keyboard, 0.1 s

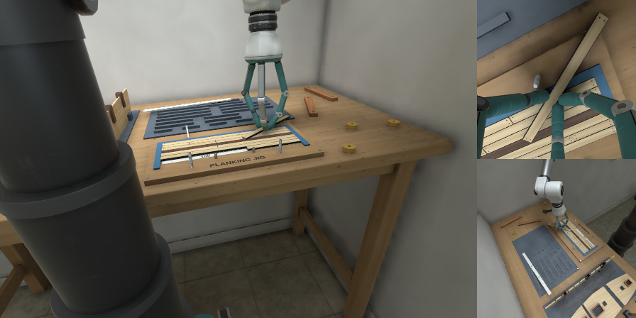R 53 220 556, 1 100 -9, 72 -7 -69, 9, tips 0 -17 200, 7 5 200, -5 5 200. Base. Camera 1070, -3 49 87, 100 6 0

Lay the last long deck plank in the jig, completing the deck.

> x9 thumb 0 9 -2 index -6 -4 -4 middle 7 -6 -4
